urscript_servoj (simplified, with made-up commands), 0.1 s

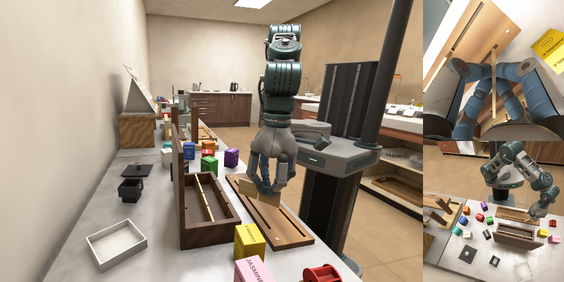R joints 41 -84 34 87 0 58 66, 510 194 123, 1 1 -100, 92 -39 1, 7, tips 0 -12 157, 14 0 158, 0 14 157, -12 0 157. Torso joints 573. Camera 870 507 376, -49 -82 -28, -86 51 2
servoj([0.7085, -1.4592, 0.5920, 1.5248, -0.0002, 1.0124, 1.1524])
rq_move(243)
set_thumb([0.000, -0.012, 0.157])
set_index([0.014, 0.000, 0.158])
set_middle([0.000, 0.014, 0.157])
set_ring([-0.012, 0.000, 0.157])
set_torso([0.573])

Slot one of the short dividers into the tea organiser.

servoj([0.7320, -1.4241, 0.6150, 1.4669, -0.0062, 1.0479, 0.9236])
rq_move(255)
set_thumb([0.000, 0.000, 0.151])
set_index([-0.005, 0.000, 0.147])
set_middle([0.000, -0.003, 0.148])
set_ring([0.005, 0.000, 0.147])
set_torso([0.572])
